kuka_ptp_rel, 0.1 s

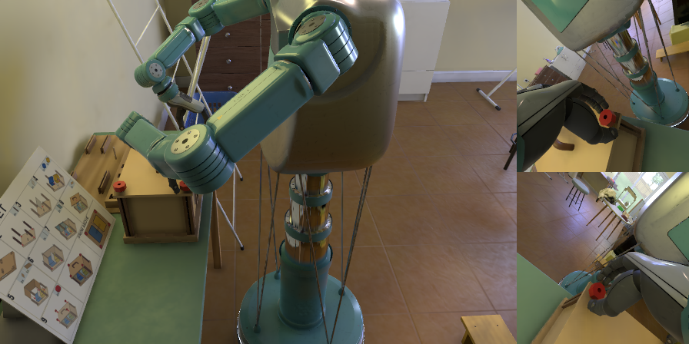R joints 71 30 -96 86 103 -92 -124, 343 -167 934, 0 0 -100, -100 1 0, 41, tips 15 19 124, 24 74 125, 7 75 125. L joints 61 35 -84 93 100 -70 -82, 345 102 931, 0 0 -100, 65 76 0, 41, tips 15 -19 124, 24 -74 125, 7 -75 125. Torso joints 428. Base. Camera 185 1014 1597, -3 -82 -57, -100 4 -1

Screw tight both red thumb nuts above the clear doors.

R: PTP_REL {A1 0.74, A2 -1.81, A3 -1.54, A4 1.14, A5 -3.09, A6 -2.41, A7 -6.10}
R: GRIP(41.1)
R: SET_thumb({thumb_x -0.1, thumb_y 1.1, thumb_z 0.0})
L: PTP_REL {A1 -1.05, A2 2.91, A3 -0.24, A4 4.18, A5 -4.58, A6 6.27, A7 11.20}
L: GRIP(40.9)
